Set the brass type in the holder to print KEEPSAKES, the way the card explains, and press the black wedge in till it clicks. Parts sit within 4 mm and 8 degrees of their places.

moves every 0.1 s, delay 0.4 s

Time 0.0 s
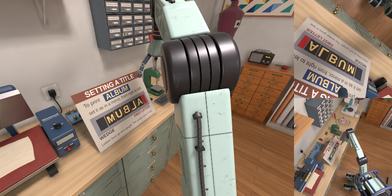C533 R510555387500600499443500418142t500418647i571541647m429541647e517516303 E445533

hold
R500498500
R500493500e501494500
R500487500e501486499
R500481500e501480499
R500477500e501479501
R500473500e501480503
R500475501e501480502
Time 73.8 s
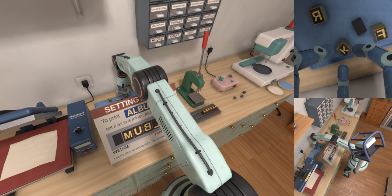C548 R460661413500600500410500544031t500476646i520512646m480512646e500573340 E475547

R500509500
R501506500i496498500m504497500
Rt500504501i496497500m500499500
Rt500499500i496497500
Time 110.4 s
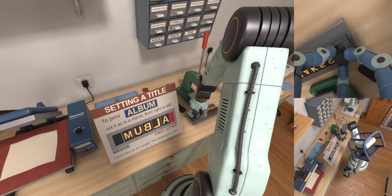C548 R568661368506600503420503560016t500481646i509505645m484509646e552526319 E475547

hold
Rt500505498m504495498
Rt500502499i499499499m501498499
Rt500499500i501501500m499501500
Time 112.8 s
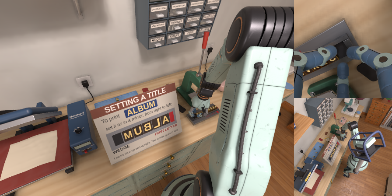C548 R569658368500600500418500557017t500482647i512507647m484509647e554525319 E475547

R500503500t500505500m505497500
R500504500t500505500m505497499
R500505500t500505500i498499499m505497499
R500506500t500504498i493496496m506497497
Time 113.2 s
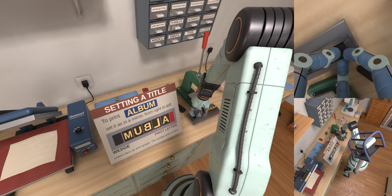C548 R569659368500600500418500557004t500489647i506504647m490506647e554525319 E475547

R500508500t500509495i487492492m512493493
R499510500t500519488i475485480m525486481
R499511499t500528480i463479465m534480468
R500512499t500528480i463479464m534481468
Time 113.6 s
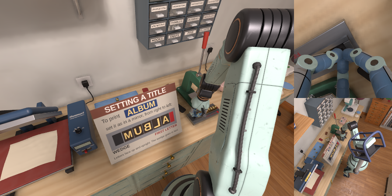C548 R569660368500600500418500557000t500492647i506504648m493504647e554526320 E475547

R500512500
hold
hold
R501506500
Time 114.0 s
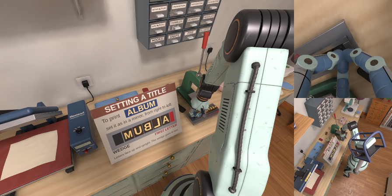C548 R569661368500600500418500557000t500494645i505503647m495503646e554527321 E475547

R501499500t500526481i464479465m533481469
R501484500t500514489i476486478m522488481
R501466500t500491498i502501494m497501496
R500454499t500478501i521512500m479512501
R499452499i523514501m477514502
R500457500t500481503
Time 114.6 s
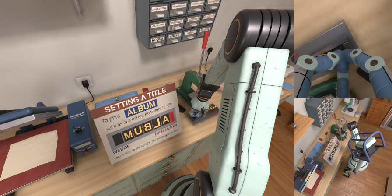C548 R569660367500600500418500557000t500494645i505503647m495503646e554525318 E475547

R500466500
R500477500t500495500
R500487500
R500495500
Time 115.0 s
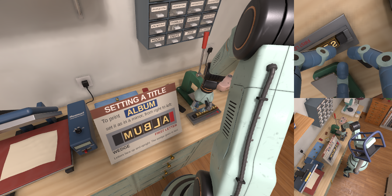C548 R569641368500600500418500557036t500474646i522513646m477513646e551516306 E475547

hold
hold
hold
hold
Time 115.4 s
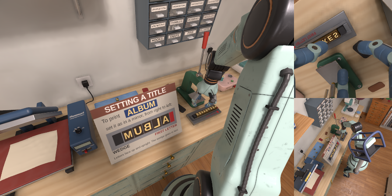C548 R569632368500600500418500557049t500467647i528516647m471516647e550514303 E475547

hold
hold
hold
hold
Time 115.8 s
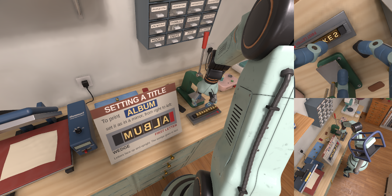C548 R569632368500600500418500557050t500467646i528516647m471516647e550514302 E475547

hold
hold
hold
hold
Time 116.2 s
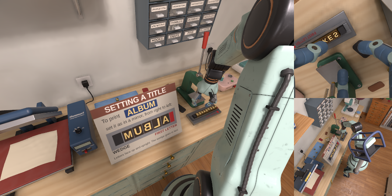C548 R569632368500600500418500557050t500467646i528516647m471516647e550514302 E475547

done
